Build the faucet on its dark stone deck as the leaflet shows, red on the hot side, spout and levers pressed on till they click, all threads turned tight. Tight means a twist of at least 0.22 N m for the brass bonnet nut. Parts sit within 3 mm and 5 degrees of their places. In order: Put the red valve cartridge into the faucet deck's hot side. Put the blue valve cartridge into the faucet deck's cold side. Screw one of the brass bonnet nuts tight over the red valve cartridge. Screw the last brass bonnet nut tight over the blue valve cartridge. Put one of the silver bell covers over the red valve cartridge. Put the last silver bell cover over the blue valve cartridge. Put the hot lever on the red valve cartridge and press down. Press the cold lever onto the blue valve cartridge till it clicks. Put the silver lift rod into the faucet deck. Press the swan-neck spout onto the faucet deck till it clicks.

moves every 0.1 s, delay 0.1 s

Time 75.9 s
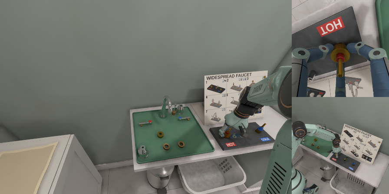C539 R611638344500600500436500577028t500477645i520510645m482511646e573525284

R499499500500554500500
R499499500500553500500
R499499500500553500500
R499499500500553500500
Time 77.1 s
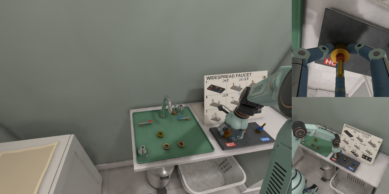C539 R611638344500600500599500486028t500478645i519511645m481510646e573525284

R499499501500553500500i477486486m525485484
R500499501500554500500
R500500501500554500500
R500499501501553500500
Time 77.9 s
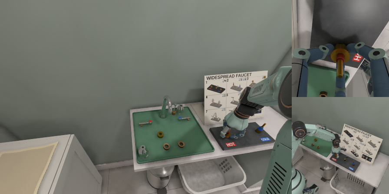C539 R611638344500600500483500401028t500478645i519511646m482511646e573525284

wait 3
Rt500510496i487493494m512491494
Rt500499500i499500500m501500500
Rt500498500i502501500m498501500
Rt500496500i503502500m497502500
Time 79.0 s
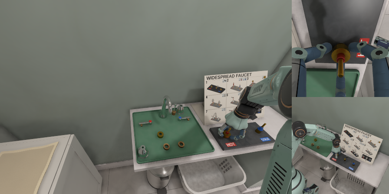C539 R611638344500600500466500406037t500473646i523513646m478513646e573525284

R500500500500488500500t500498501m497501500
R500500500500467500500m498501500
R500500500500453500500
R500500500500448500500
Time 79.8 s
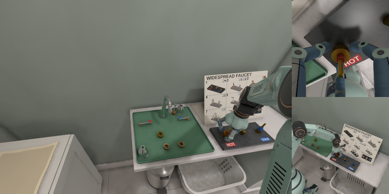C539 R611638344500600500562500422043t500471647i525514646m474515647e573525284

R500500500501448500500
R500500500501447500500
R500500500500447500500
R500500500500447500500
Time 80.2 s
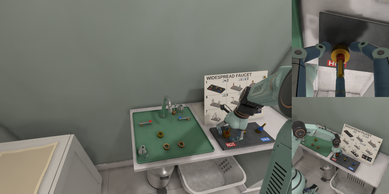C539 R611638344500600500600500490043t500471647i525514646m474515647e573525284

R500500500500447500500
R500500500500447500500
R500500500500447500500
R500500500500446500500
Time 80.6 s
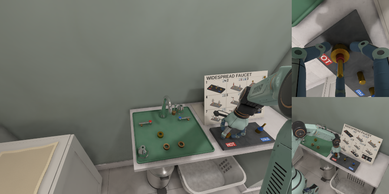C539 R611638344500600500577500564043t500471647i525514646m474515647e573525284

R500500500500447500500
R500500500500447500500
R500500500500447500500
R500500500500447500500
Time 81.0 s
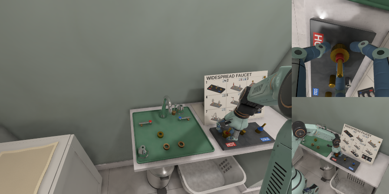C539 R611638344500600500507500600043t500471647i525514646m474515647e573525284

R500500500500448499500
R500500500500448499500
R500500500500447500500
R500500500500447500500
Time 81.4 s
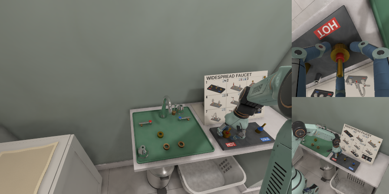C539 R611638344500600500433500574043t500471647i525514646m474515647e572525284

R500500500500459500500
R500500500500480500500
R500500500500495500500
hold
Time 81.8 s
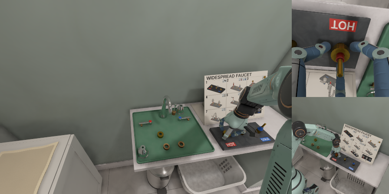C539 R611638344500600500403500526043t500471647i525514646m474515647e573525284

hold
Rt500505500i496498500m504498500
hold
Rt500505500m504498500
Rt500505500i496498500m504498500
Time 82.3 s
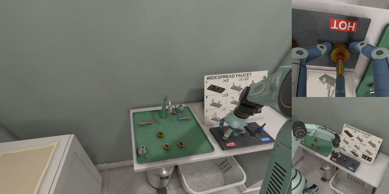C539 R611638344500600500403500526037t500474647i523513646m476514647e573525284

Rt500501500i499500500m501499500
Rt500508497i490494496m510494496
Rt500515493i482489491m517490491
Rt500519491i478487487m522488487
R500500500500512500500t500514494i483490491m516491492
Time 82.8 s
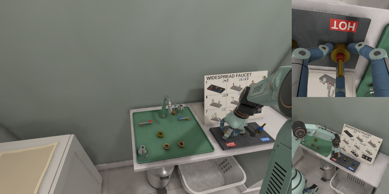C539 R611638344500600500403500526030t500477646i520512646m481511646e573525284

R500500500500533500500t500514494
R500500500500548500500
R500500500500553500500t500515493i482490490m516490491
R500500500500553500500t500517492i480489489m518488490
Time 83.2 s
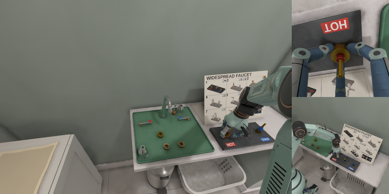C539 R611638344500600500423500563029t500477646i520511646m481511645e573525284

R499500500500553500500t500519491i477487487m521487488
R499500500500553500500t500520490i476487485m522486486
R500500500500553500500i476487486
R500499500500554500500
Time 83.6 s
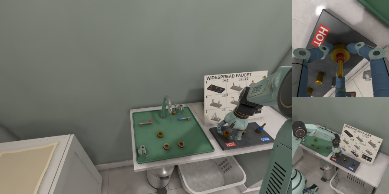C539 R611639344500600500491500600028t500478646i519511645m481511645e572525284

R500499500500554500500
R499500500501554500500
R499500501501553500500
R500499501500553500500
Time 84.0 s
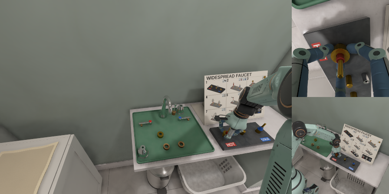C539 R611639344500600500566500575028t500478646i519511645m481511645e572525284

R500499501500553500500
R500500501500554500500
R500499501500553500500
R500499501500553500500
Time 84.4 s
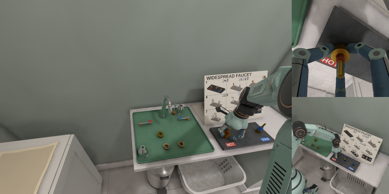C539 R611639344500600500600500505028t500478646i519511645m481511645e573525285

R500500501501553500500
R500499501501553500500
R500499501500553500500t500519491m522485487
R500500501500551500500
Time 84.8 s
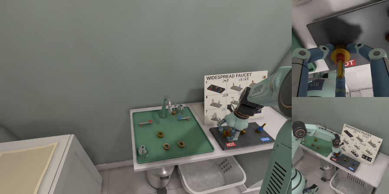C539 R611639344500600500573500432028t500478646i519511645m481511645e573525284

R500499501500546500500
R500499501500539500500
R500500501500533500500
R500500501500527500500
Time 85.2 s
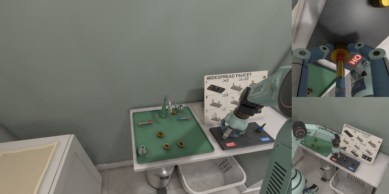C539 R611639344500600500512500401028t500478646i519511645m481512645e573525284

R500500500500522500500i475488486m521483486
R500499500500515499500
Ri474490486m519481487
R500500501500502500500
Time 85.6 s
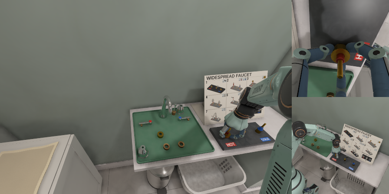C539 R611639344500600500479500402028t500478646i520509645m483513645e573525284

hold
Ri474491485m519481486
R500500500500499500500t500510496i486495494m510490494
R500500500500497500500t500499500i500499500m501500500
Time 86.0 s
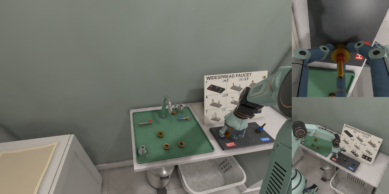C539 R611639344500600500478500402028t500479645i520509645m482513645e573525284

R500500500500497500500t500498500i502501500m499502500
Rt500496500i503502500m497502500
R500499500t500494500i505504500m494503500
R500498500t500493500i505505500m493502500
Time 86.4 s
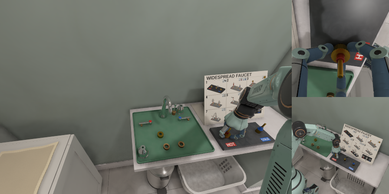C539 R611639344500600500481500402033t500476646i523511646m480514646e573525284

R500490500i503504501m494501501
R500477500t500498501m497500501
R500467500
R500463500
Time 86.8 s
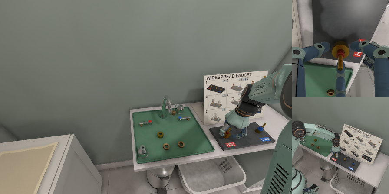C539 R611633344500600500481500402046t500469646i527515646m474516646e571523282

R495467499500492500500
R488477498500480500500
R482487498499470500500
R478493497499465500500
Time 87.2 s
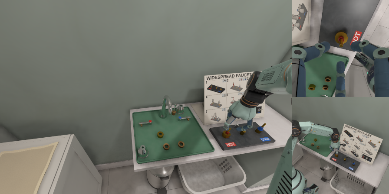C539 R608620343500600501495501400046t500469647i527515647m474516647e567519276

R476496497500463500500
R476498497500462500500
R476499497500463500500
R476500496500463501500
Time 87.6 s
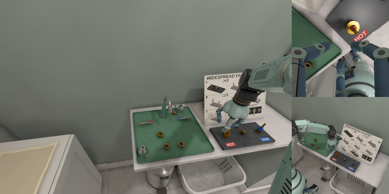C539 R598618342501600500549500413046t500469647i527515647m474516647e563517272

R477500496500463501500
R477501496500462500500
R476500497500462500500
R475500497499463501500
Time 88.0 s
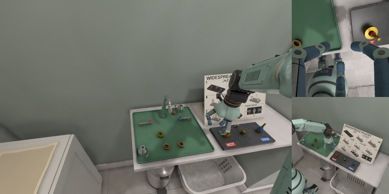C539 R588618341500600500588500453046t500469647i527515647m474516647e559515268

R476500497499463501500
R477501497500463500500
R476501497500462500500
R476500497500462501500
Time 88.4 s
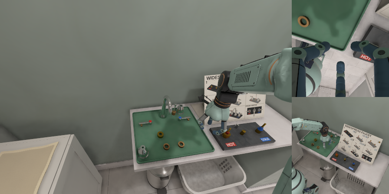C539 R577618339500600500600500507046t500470647i527515647m474516647e556514265

R476500497500463501500
R476500498500463500500
R476500498500462500500
R476500499500462501500
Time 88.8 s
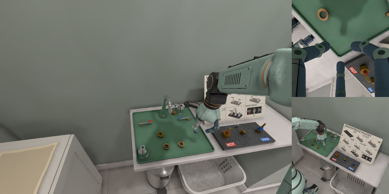C539 R567618338500600500580500560046t500470647i527515647m474516647e554513263

R474501500500469501500
R471501500500480500500
R465500503500489500500
R456500507
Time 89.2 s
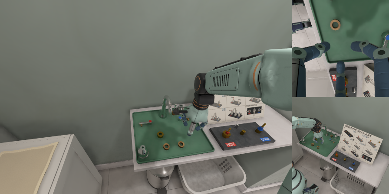C539 R555618338500600500545500589046t500470647i527515647m474516647e553513262

R452502513500499501500
R453504519
R460510520
R470518517
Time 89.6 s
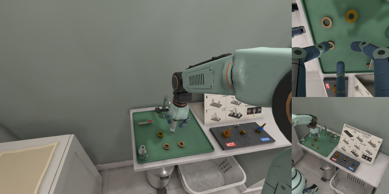C539 R535619343500600500541500591046t500470647i527515647m474516647e549515268

R481524512
R490527506
R496521502
R499509500
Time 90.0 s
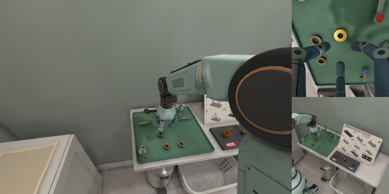C539 R526629348500600500541500591046t500470647i527515647m474516647e545520277

R500501500
R500500500500500500500
hold
R498505500
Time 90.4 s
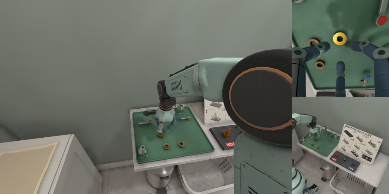C539 R525631349500600500541500591046t500470647i527515647m474516647e545520278

R496513499
R495520498
R495524499
R497524499
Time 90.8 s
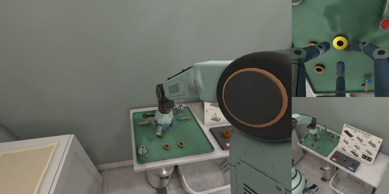C539 R524636348500600500541500591046t500470647i527515647m474516647e544522281

R499520499
R500513500
hold
hold
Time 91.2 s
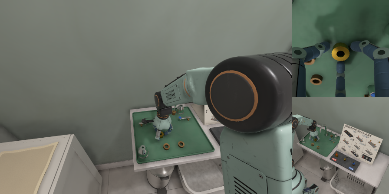C539 R523645348500600500541500591046t500470647i527515647m474516647e542524285

hold
Rt500506500i496497500m504497500
hold
Rt500506500i495497500m504497500
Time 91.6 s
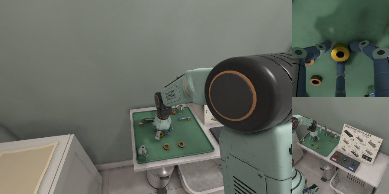C539 R523645348500600500541500591041t500472647i525514647m475515647e542524285

Rt500504500i495498500m504497500
Rt500505498i494497498m506497498
Rt500519492i477487488m523487488
Rt500523488i474485483m527484483
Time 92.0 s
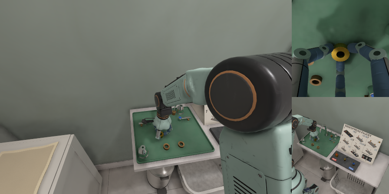C539 R523645348500600500541500591031t500477646i520512646m479512646e542524285

Rt500521490i475486485m525485485
R500494499t500519490i476486486m524486486
R500484498500499500500t500519491
R501473494500495500500
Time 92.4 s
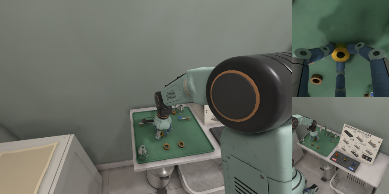C539 R523643348500600500541500591028t500479646i519511645m481512646e542524284

R502465486500491500500
R505465481500488500500t500521489i474485484m526484483
R510472481500488500500t500523487i472484481m528482481
R521478485500485500500
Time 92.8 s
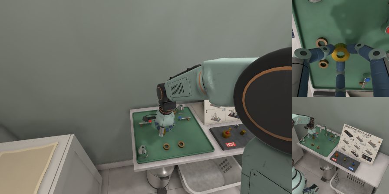C539 R525629342500600501528500596028t500479646i519511645m481512646e545518274

R535482490499481499500
R546485495499477499500t500524487i470483480m530482479
R552490500499474500500t500525486i469482478m532481477
R554493504500473500500t500526486
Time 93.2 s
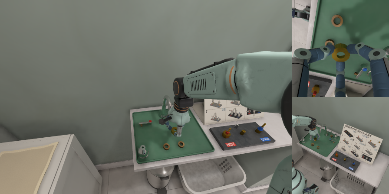C539 R541621338500600500497500600027t500480645i519511645m480511646e550514264

R556495506500473499500
R556496506500472499500
R555497507500472499500
R555498507500473499500t500525486m531481478
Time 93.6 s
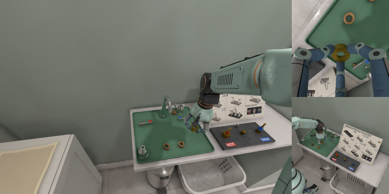C539 R565619340499600500457500590027t500480645i519511645m481512646e554514264

R556498507500473499500
R556497507500473499500t500524487i470482479
R556497508500473499500
R556497507500472499500
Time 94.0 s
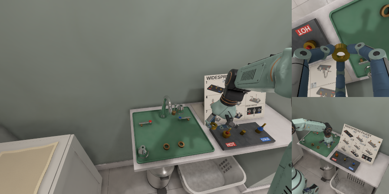C539 R589618343499600500424499565027t500480645i519511645m481512646e559516270

R556497507501472499500
R556497507501473499500
R556497507500473499500
R556498507500472499500
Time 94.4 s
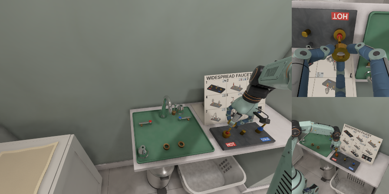C539 R613616346499600500404499529027t500480645i519511645m481512646e569520277

R556498507500472499500
R555497506500473499500
R555497506500473499500
R554498506501474499500
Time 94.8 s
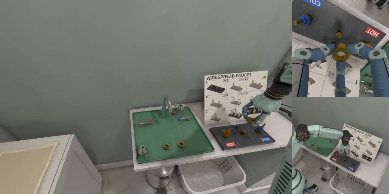C539 R638615348499600500401499488027t500480645i519511645m481512646e582527284

R552501506501478499500
R544506505500485499500
R530512504
R516511502
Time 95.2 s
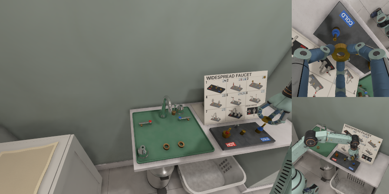C539 R658616351500600500408500461027t500480645i519511645m481512646e596539290

R505505501
hold
hold
R500500500500499500500
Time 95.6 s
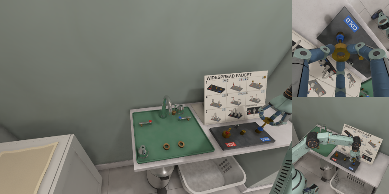C539 R661619351500600500408500461027t500480645i519511645m481512646e599542291

hold
hold
R500502500
R501505501
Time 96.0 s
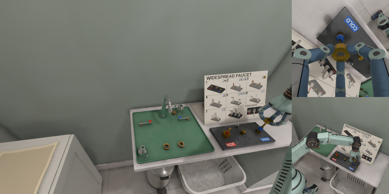C539 R661619351500600500408500460027t500480645i519511645m481512646e599542291

R501506501
R501506501
R500506500
R500506500
